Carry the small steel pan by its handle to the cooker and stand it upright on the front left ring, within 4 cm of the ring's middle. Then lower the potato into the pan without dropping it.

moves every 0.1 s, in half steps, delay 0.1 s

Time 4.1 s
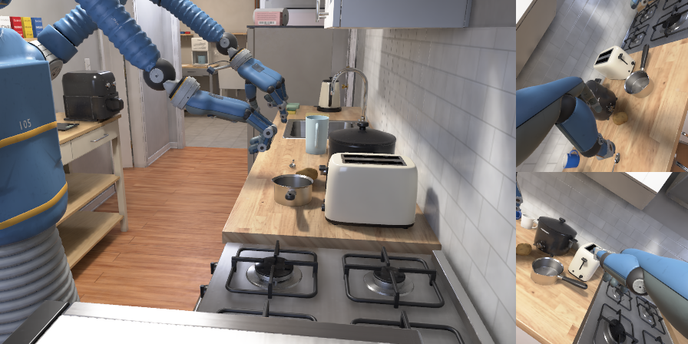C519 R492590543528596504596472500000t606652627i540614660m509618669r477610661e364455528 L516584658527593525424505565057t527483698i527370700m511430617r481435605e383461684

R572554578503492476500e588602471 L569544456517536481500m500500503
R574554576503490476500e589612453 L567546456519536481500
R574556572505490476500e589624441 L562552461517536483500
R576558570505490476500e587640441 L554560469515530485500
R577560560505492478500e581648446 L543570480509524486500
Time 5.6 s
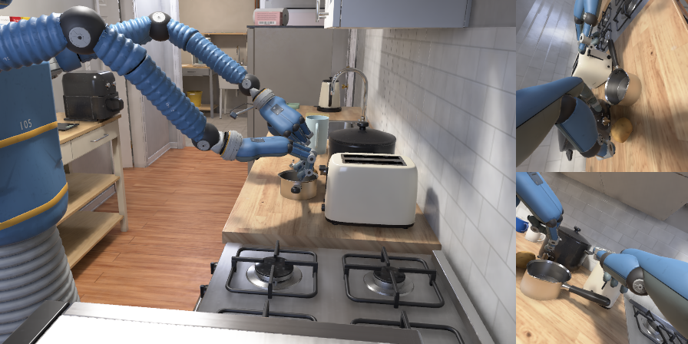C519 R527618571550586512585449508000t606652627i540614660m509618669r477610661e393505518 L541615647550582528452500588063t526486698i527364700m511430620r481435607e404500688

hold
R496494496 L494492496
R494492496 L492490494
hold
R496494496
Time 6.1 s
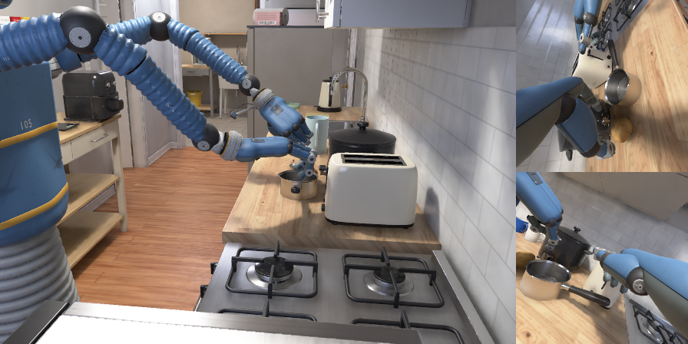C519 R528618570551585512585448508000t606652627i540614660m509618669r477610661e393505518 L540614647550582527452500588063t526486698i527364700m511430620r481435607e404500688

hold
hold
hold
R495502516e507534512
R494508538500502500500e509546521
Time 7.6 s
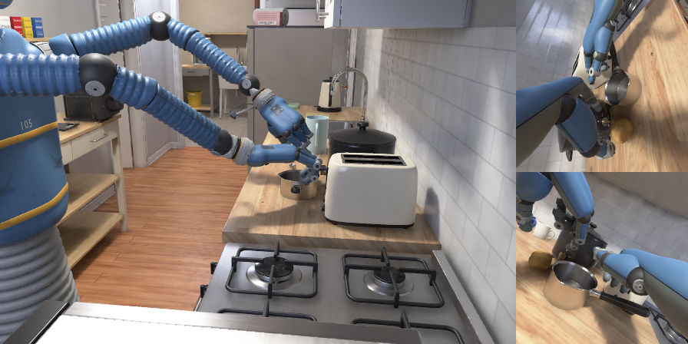C519 R535632592548587509587451506000t606652627i540614660m509618669r477610661e396531527 L541614647550582527452500588063t526486698i527364700m511430620r481435607e404500688

R497552484
R493546478
R490538469
R488532465
R488528465
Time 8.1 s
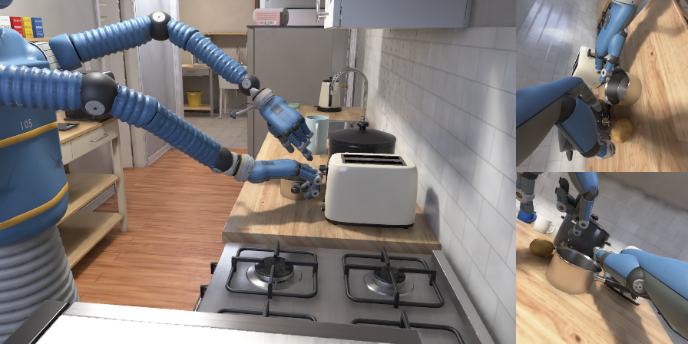C519 R536643589550586510586449506000t606652627i540614660m509618669r477610661e395543527 L540614647550582527452500588063t526486698i527364700m511430620r481435607e404500688

R488526471
R491516479
R493504486
hold
hold
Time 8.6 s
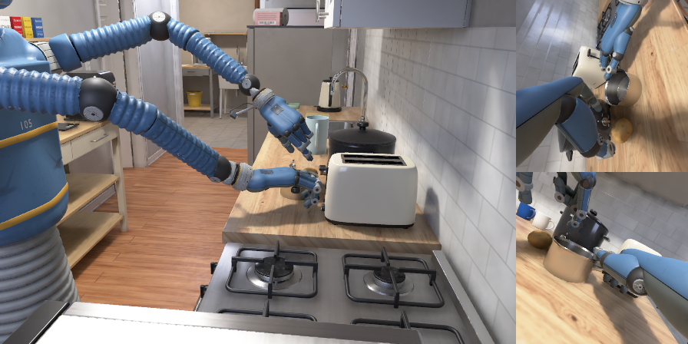C519 R535647585551586510586449506000t606652627i540614660m509618669r477610661e395546523 L540614647550582527452500588063t526486698i527364700m511430620r481435607e404500688

hold
Ri499486489m500484487r501485488
Ri499484486m500482485r501483485
Ri500485486m500483484r501484484
Ri500488484m500486483r501487483
Ri500490484m500489482r500489483
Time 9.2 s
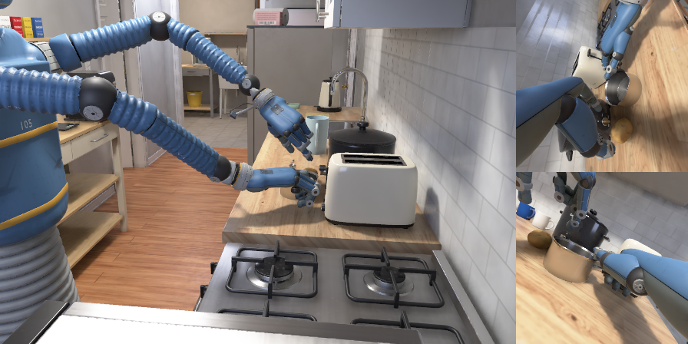C519 R535647585550586510586449506000t606652627i540599646m509601654r478594646e396545523 L540614647550582527452500588063t526486698i527364700m511430620r481435607e404500688

Ri500498499m500489482r499502504
Ri500504507m500489481
Rm500489481
Ri500499499m501500500r500499498
Rt498502500i500499498m500500501r500498498
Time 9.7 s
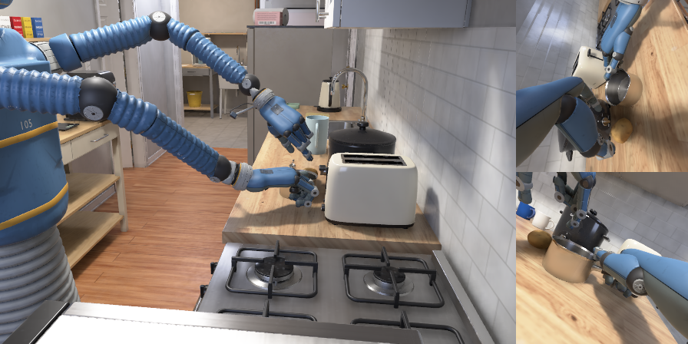C519 R535647585551586510586449506000t606652627i540594642m509582624r478592644e396545523 L540614647550582527452500588063t526486698i527364700m511430620r481435607e404500688

Rt494503499i500498498m500501500r500498497
Rt491505498i500499498m499500500r500498498
Rt493503499m500500499
Rt493503499m500500499
Rt494502499i500499499r500499499
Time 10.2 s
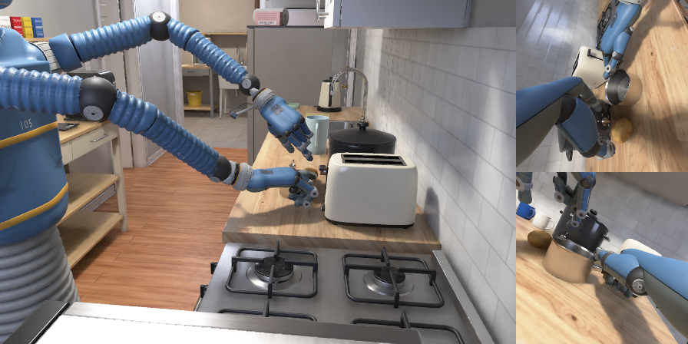C519 R535647585550586510586449506000t598656626i540592639m508583625r478588640e396545523 L540614647550582527452500588063t526486698i527364700m511430620r481435607e404500688

Rt495502499
Rt497501499m500500499
Rt498501499i500499499r500499499
Rm500500499
Rt499500500
Ri500499499m500500499r500499499
hold
Rm500500499
R492494496i500499499r500499499
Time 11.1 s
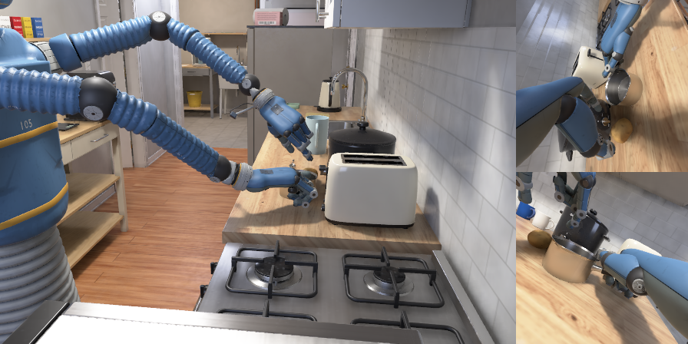C519 R535647585550586510586449506000t590659624i540590637m509582621r478586638e396545523 L540614647550582527452500588063t526486698i527364700m511430620r481435607e404500688

Rm500500499
hold
Ri500499499m500500499r500499499
hold
Rm500500499
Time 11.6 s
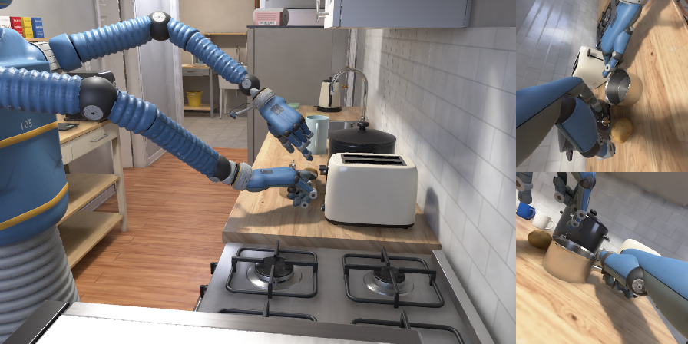C519 R535647585551586510586449506000t590659624i540588637m509582620r478585637e396545523 L540614647550582527452500588063t526486698i527364700m511430620r481435607e404500688

Ri500499499r500499499
hold
Rm500500499
Ri500499498m500501500r500499498
hold
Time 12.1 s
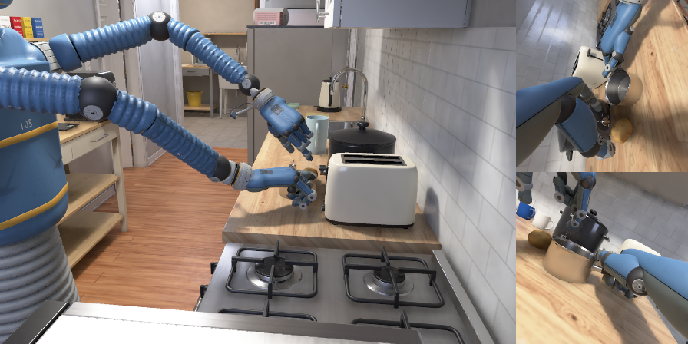C519 R535647585551586510586449506000t590659624i540587636m509582620r478584636e396545523 L540614647550582527452500588063t526486698i527364700m511430620r481435607e404500688

Rm500500499
Ri500499498m500500501r500499498
Rm501500500
R490484493m500500498
R484466491i500499499r500499499
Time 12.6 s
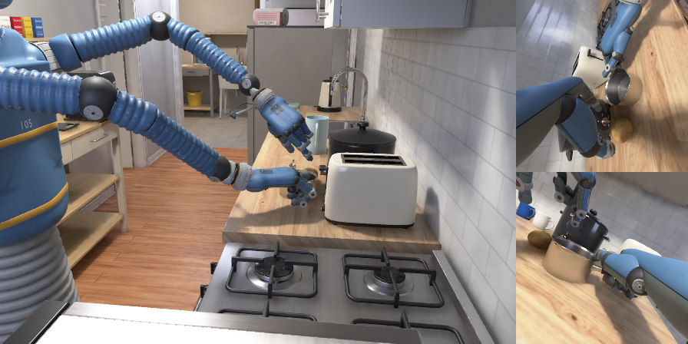C519 R535647585551586510586449506000t590659624i540586633m509582620r478582632e396545523 L540614647550582527452500588063t526486698i527364700m511430620r481435607e404500688

R477444477i500499498r500499499
R466432458500500500500m500500499r500499498
R458426434500500500500i500499498r500499498e508424428 Le512532497
R449424413502498500500i500499497r500499498
R450434397502498500500r500499498
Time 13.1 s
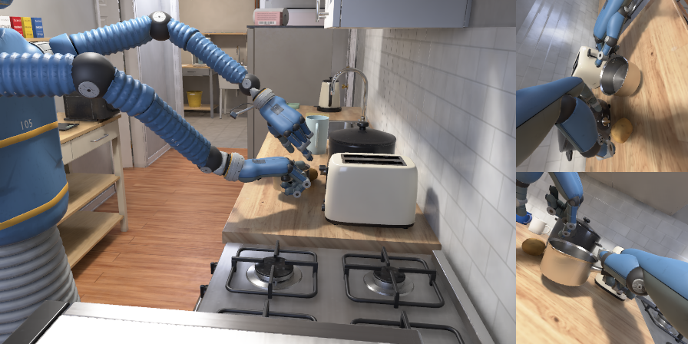C519 R529635577553584509584446506000t590659624i540584632m509582619r478581630e397530514 L540614647550582527452500588063t526486698i527364700m511430620r481435607e404500688

R458448384i500499498m500500498r500499498
R471466374502498502500i500499498r500499498
R481482369i500499498m500500498r500499498
R485490365502500500500i500499497m500500498r500499498e486504399
R487492365502500500500r500499498e482514397
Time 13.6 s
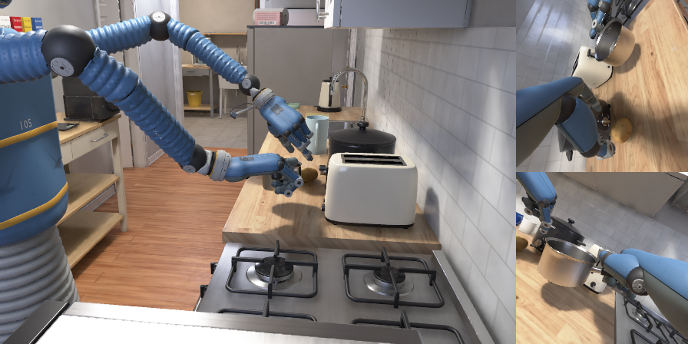C519 R522626551555583509583444508000t590659624i539582631m509581617r478580627e396515490 L540614647550582528452500588063t526486698i527364700m511430620r481435607e404500688

R488494363502500498500i500499498m500500498r500499498e478518399
R488494363i500499498m500500498r500499498e475520402
R488494363502500498500
R487492365i500499498m500500498r500499498
R487494365502500498500m500500498
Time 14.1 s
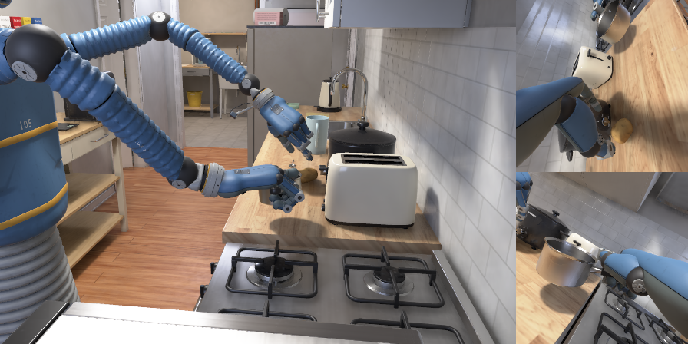C519 R520626521557582509581442509000t590659624i539580629m509580616r478578625e390515466 L540614647550582527452500588063t526486698i527364700m511430620r481435607e404500689

R487494365504500498500i500499498
R487494365502500496500m500500498r500499498
R487494365i500499498
R487494367502500496500m500500498e458548422
R487494367r500500499e452550421
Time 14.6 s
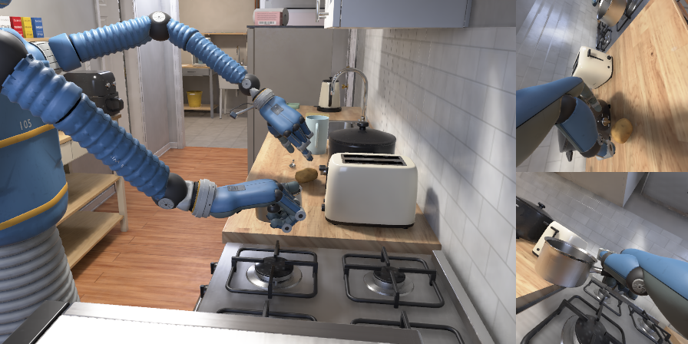C519 R518626491559580508580440510000t590659624i539578628m509578615r478577622e380517446 L540614647550582527452500588063t526486698i527364700m511430620r481435607e404501689

R487496367504500496500i500499498m500500498e452554427
R489496369504500496500r500500499e455554437
R488510385504500496500e465562452
R491530409m500500498r500500499e480574471
R491546441502502496500i500499498
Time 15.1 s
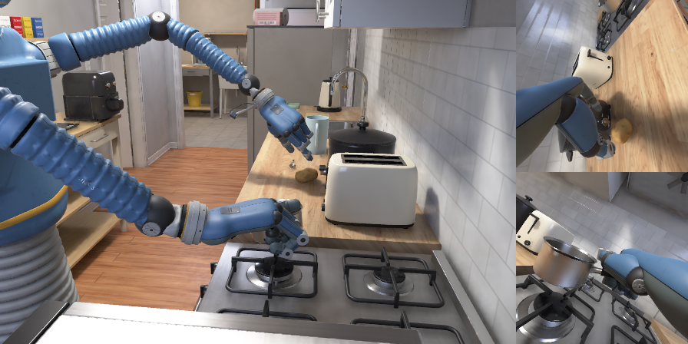C519 R517627463561579509578439510000t590659624i539577627m509578615r478577621e369525429 L540614647550582528452500588063t526486698i527364700m511430620r481435607e404500689

R494550472r500500499
R496534492
Rm500500498r500500499
R496500504i500500499
hold
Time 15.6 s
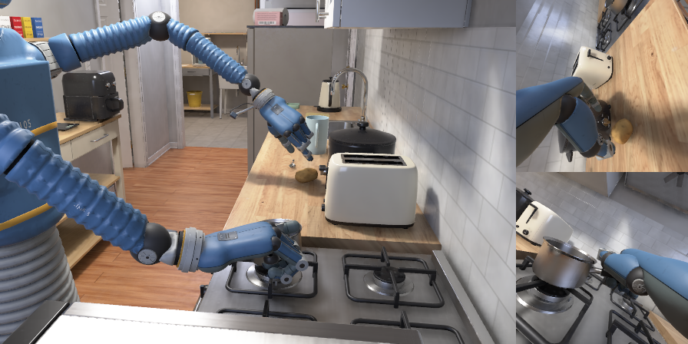C519 R517636457562578509577437510000t590659624i539576626m509577614r478578620e367535428 L541614646550582528452500588063t526486698i527364700m511430620r481435607e404501689

R496492502504500502500r500500499
Ri500500499 L496496500
hold
Rr500500499
R496494504504500502500
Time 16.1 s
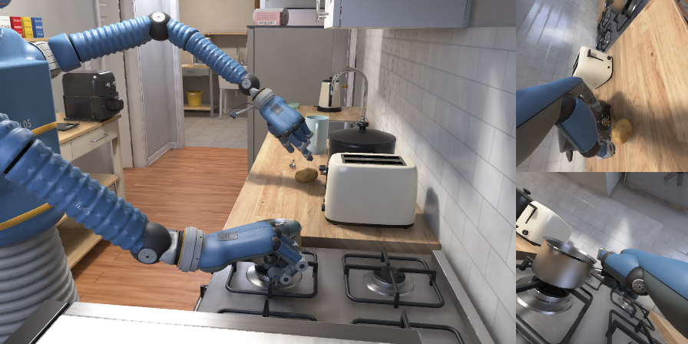C519 R517636457561578509578438509000t590659624i539575626m509576614r478578619e367534428 L540614646550582528452500588063t526486698i527364700m511430620r481435607e404501689

R498498504508500506500i500500499
R498502506510500509500r500500499
R500504506511502511500
R498504508511500511500
R500502508511500511500r500500499
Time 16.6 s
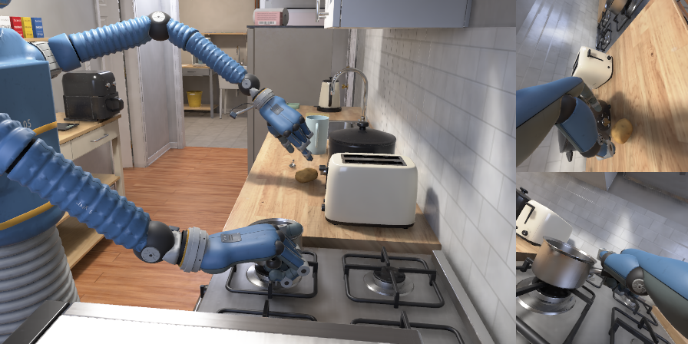C519 R517638458557581513581442506000t590659624i539575625m509576614r478578617e368535428 L540614646550582528452500588063t526486698i527364700m511430620r481435607e404501689

R498504506508500508500
R496504504
R494508506r500500499
R494508506
R496508506
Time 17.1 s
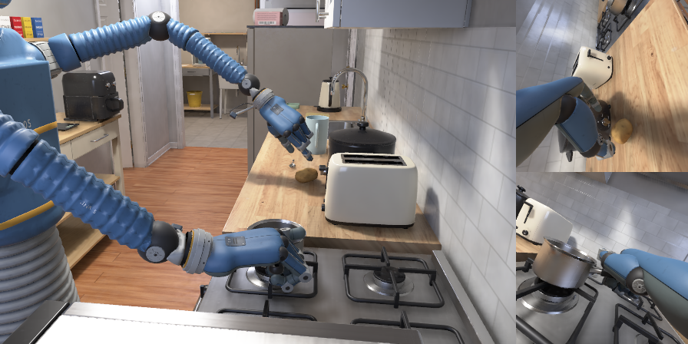C519 R517641458553583515584446504000t590659624i539575625m509576614r478578616e369536429 L540614646550582528452500588063t526486698i527364700m511430620r481435607e404501689

R496506504r500500499
R496504504
R494506504
hold
Ri500500499m500500499r500500499
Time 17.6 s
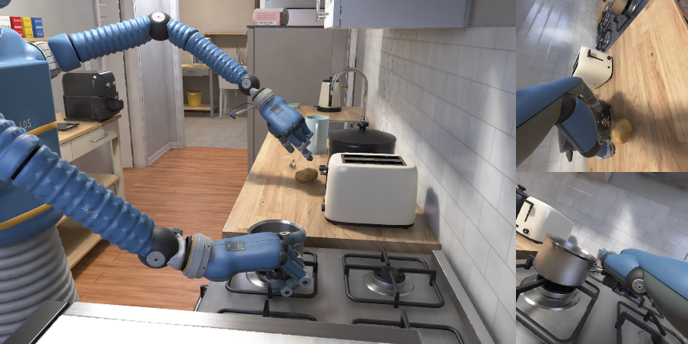C519 R517644458553583516584445504000t590659624i539575625m509576613r478578615e369538430 L540614646550582528452500588063t526486698i527364700m511430620r481435607e404501689

R496498504
hold
Ri500500499
R496498504498500500500 L496498500t500496500i499502500
Rt503499501i500506511m500501510r500500509 L498514504500502500500t500494500i500504500
R498496504t510496502i500521529m500524546r500517536 L500534508500504498500
R498494504t512495502i502549541m500554561r499536547 L499554512500506498500t500496500i500504500
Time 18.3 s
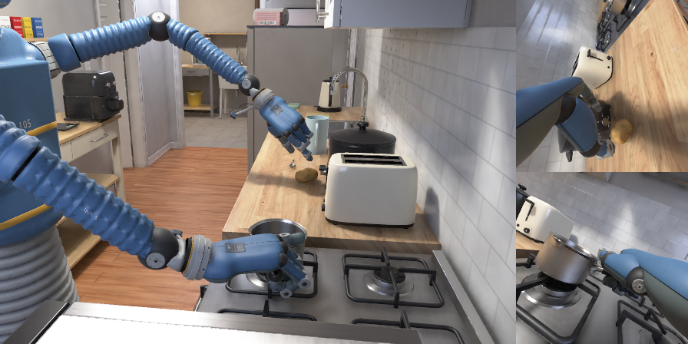C519 R517644459553583516584446505000t591659624i539576626m509576615r478578616e369539430 L540615646550582527452500588060t526483698i526366700m511430620r481435607e404501689

R498492504t508497501i502545530m500550546r499539538 L501564512500506498500t500496500i500504500
R496492502t509496501i502531514m500532518 L501564510i500504500
R494492502t506497501i501512503m500515505r499516507 L502560506t500497500i500505500
Rr499510504 L502550504498502498500t500496500i500505500
R496490502 L502542504i500505500
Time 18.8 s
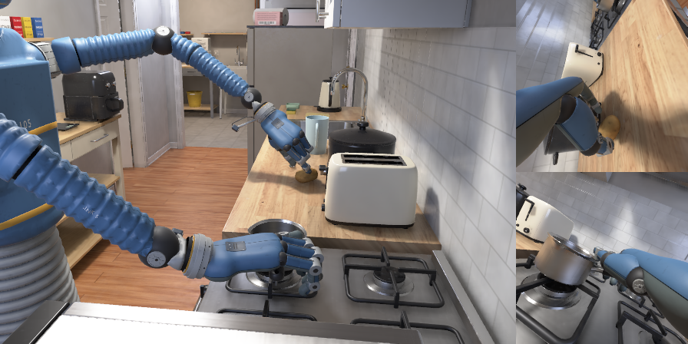C519 R517644459553583515584446504000t605653627i541627667m509630676r477619667e369538430 L542629649551582526455499589051t526478698i527372700m511430620r481435607e406515692

L500526502t500496500i500505500
R498490502 Lt500496500i500505500
R498492502 L496498498t500496500i500506500
R498492502 Lt500495500i500506500
R500492502 Lt500495500i500506500
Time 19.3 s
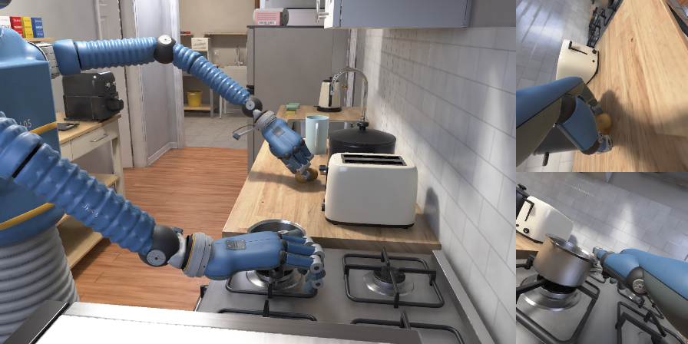C519 R517643459553583515584446505000t607652627i541629668m509635678r476626669e369537430 L542636649551582525456500590041t527472698i527380700m511430620r481435607e407522693

R500492502 Lt500494500i500506500
R502492502 Lt500493500i500500499
Lt500493500
R502494502 Lt500494500
R502494502 Lt500492498i500509499m500500498r500500498
